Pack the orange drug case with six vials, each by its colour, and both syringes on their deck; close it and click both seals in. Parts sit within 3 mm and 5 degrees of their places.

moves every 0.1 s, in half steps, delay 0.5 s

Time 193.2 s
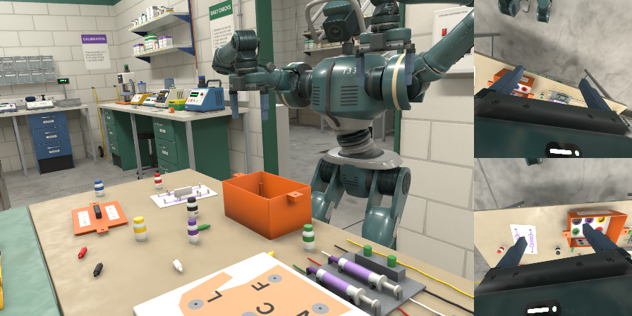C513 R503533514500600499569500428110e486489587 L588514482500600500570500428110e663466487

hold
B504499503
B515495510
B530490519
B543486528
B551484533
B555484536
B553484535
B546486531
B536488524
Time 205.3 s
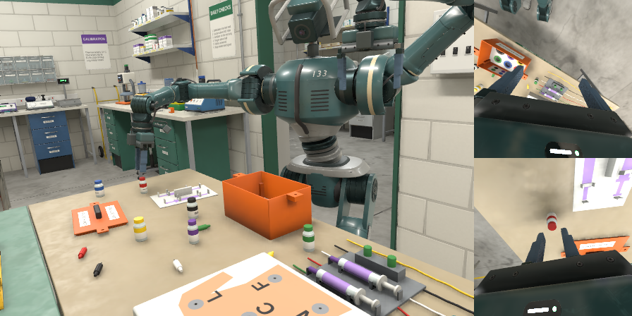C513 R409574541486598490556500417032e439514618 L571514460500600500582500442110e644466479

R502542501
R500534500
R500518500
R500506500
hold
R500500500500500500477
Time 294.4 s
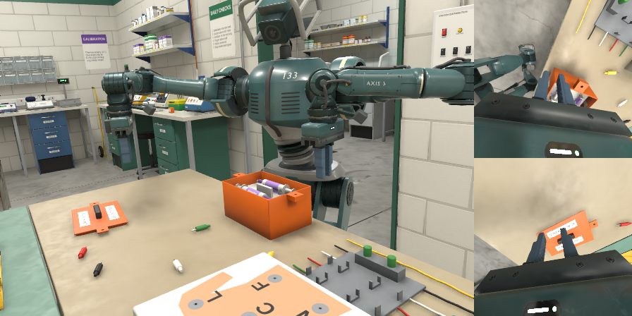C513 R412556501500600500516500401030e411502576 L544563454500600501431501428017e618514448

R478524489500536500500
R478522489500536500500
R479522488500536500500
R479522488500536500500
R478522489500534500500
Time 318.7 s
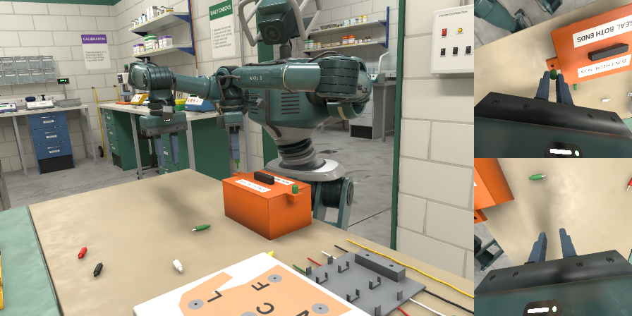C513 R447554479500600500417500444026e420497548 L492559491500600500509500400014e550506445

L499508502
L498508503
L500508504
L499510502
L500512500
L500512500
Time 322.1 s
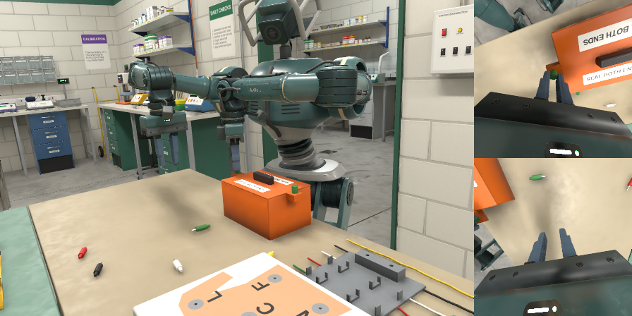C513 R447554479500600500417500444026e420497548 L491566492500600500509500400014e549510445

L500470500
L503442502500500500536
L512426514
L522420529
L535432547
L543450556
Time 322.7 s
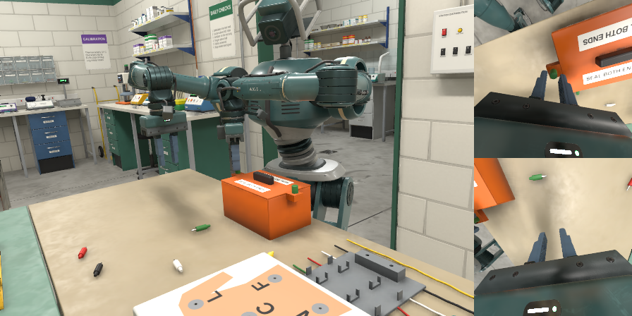C513 R447554479500600500417500444026e420497548 L491565492500600500509500400024e549510445

L537468548
L526478534
L513488517
L504498505
hold
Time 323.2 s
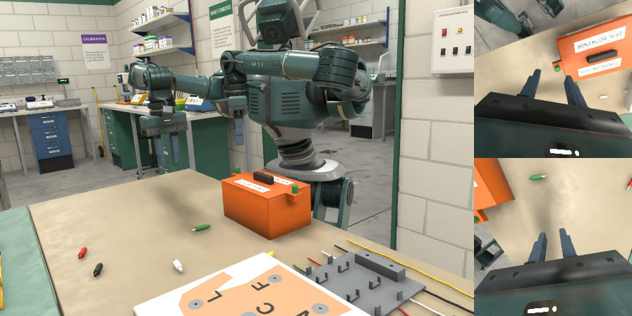C513 R447554479500600500417500444026e420497548 L496546498499600500509500400052e549500447

hold
hold
hold
hold
hold
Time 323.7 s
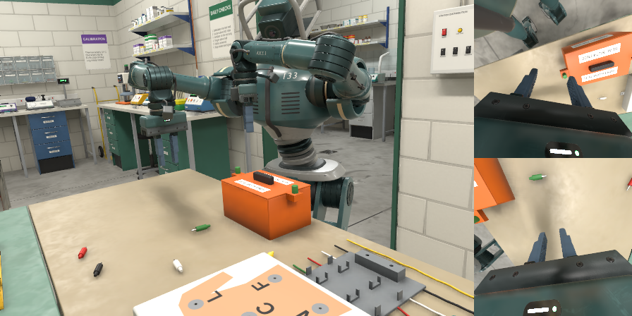C513 R447554479500600500417500444026e420497548 L502541506500600500509500400060e547496448

hold
hold
hold
hold
hold
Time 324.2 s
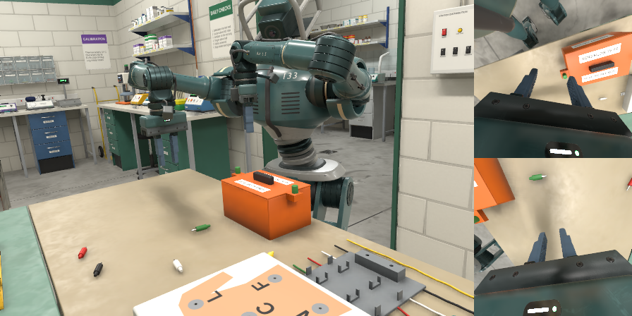C513 R447554479500600500417500444026e420497548 L502541506500600500509500400060e548496448

hold
hold
hold
hold
hold
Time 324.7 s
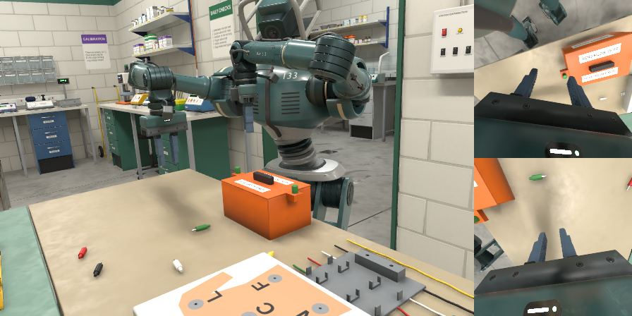C513 R447554479500600500417500444026e420497548 L502541506500600500509500400060e548496448

done
